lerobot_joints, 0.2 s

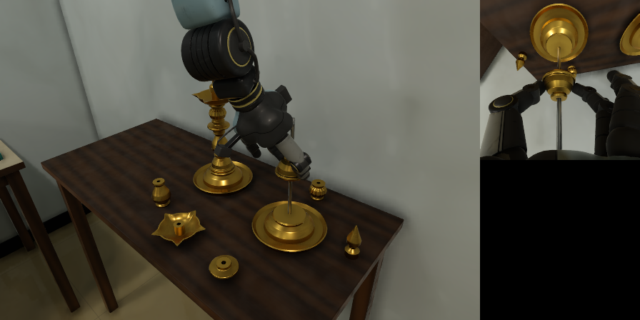R joints -14 51 -17 125 -22 -28 -59, 696 1 180, 51 2 -86, 1 100 3, 47, tips 0 -39 176, 30 94 176, 0 32 178, -30 94 176. Torso joints 697. Camera 345 -462 522, 40 77 -50, 88 -48 -4
{"j1.pos": -14.3, "j2.pos": 50.6, "j3.pos": -16.5, "j4.pos": 125.4, "j5.pos": -22.2, "j6.pos": -28.2, "j7.pos": -58.9, "grip.pos": 31, "thumb_x.pos": 0.0, "thumb_y.pos": -38.7, "thumb_z.pos": 175.8, "index_x.pos": 30.3, "index_y.pos": 94.4, "index_z.pos": 175.8, "middle_x.pos": 0.0, "middle_y.pos": 32.0, "middle_z.pos": 177.5, "ring_x.pos": -30.3, "ring_y.pos": 94.4, "ring_z.pos": 175.8, "t1.pos": 697.4}

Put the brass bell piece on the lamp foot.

{"j1.pos": -14.9, "j2.pos": 56.5, "j3.pos": -16.9, "j4.pos": 123.4, "j5.pos": -20.0, "j6.pos": -31.9, "j7.pos": -59.3, "grip.pos": 21, "thumb_x.pos": 0.0, "thumb_y.pos": -11.6, "thumb_z.pos": 168.3, "index_x.pos": 30.3, "index_y.pos": 94.5, "index_z.pos": 175.8, "middle_x.pos": 0.0, "middle_y.pos": -10.0, "middle_z.pos": 158.6, "ring_x.pos": -30.3, "ring_y.pos": 94.5, "ring_z.pos": 175.8, "t1.pos": 697.5}
